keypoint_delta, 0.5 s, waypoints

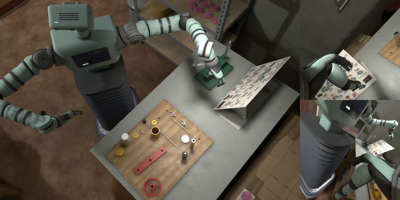R -503 1269 545, -8 96 26, 86 -7 51, 81, tips 13 -10 103, 18 89 104, 3 90 105. L 267 1151 675, 0 100 2, -74 -1 68, 42, tips 13 -12 105, 18 -67 105, 4 -67 105. Base. Camera 1447, -5 89 45, 100 6 0

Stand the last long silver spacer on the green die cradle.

R500500500 L433536344529501521469500476t500500500i500500500m500501500 B500500500
